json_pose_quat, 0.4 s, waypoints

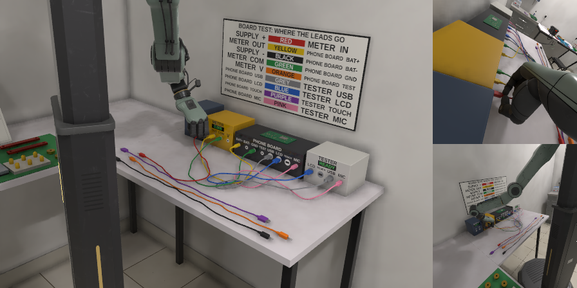R 344 448 39, 11 9 -99, 21 -98 -7, 0, tips 21 44 129, 25 62 131, 8 53 81, -13 50 73. Base. Camera -195 -1003 643, 36 85 -38, 93 -38 3
{"arm": {"position": [0.344, 0.448, 0.039], "rotation": [0.040, -0.992, -0.101, -0.061], "gripper": 0.000, "thumb": [0.021, 0.044, 0.129], "index": [0.025, 0.062, 0.131], "middle": [0.008, 0.053, 0.081], "ring": [-0.013, 0.050, 0.073]}, "base": [0.000, 0.000, 0.000]}

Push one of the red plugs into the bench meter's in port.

{"arm": {"position": [0.356, 0.456, 0.040], "rotation": [0.040, -0.992, -0.101, -0.062], "thumb": [0.022, 0.048, 0.127], "index": [0.026, 0.056, 0.128], "ring": [-0.013, 0.050, 0.072]}}
